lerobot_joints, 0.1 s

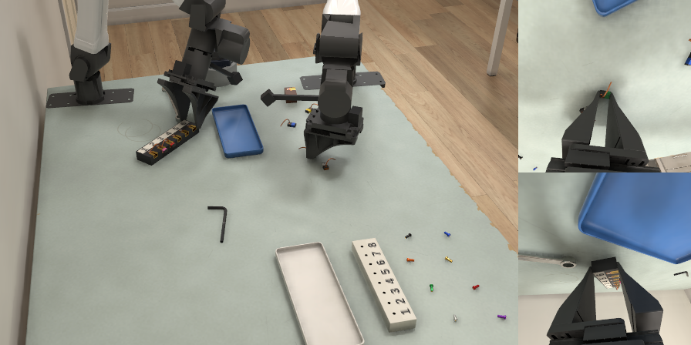R joints 64 14 113 63 122 109, 235 -66 22, 42 -36 -83, 66 75 1, 39. L joints 15 21 104 55 89 77, 375 168 14, -1 -1 -100, -88 48 0, 17. Camera 1439 -38 731, -81 8 -58, 11 99 -2
{"right_j1.pos": 64.2, "right_j2.pos": 13.7, "right_j3.pos": 113.5, "right_j4.pos": 62.5, "right_j5.pos": 122.3, "right_j6.pos": 108.5, "right_grip.pos": 53, "left_j1.pos": 15.2, "left_j2.pos": 21.3, "left_j3.pos": 104.1, "left_j4.pos": 54.9, "left_j5.pos": 89.4, "left_j6.pos": 76.8, "left_grip.pos": 23}

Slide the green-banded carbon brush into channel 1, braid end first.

{"right_j1.pos": 64.2, "right_j2.pos": 13.7, "right_j3.pos": 113.5, "right_j4.pos": 62.5, "right_j5.pos": 122.4, "right_j6.pos": 108.5, "right_grip.pos": 47, "left_j1.pos": 15.3, "left_j2.pos": 22.4, "left_j3.pos": 100.9, "left_j4.pos": 56.5, "left_j5.pos": 89.4, "left_j6.pos": 67.0, "left_grip.pos": 18}
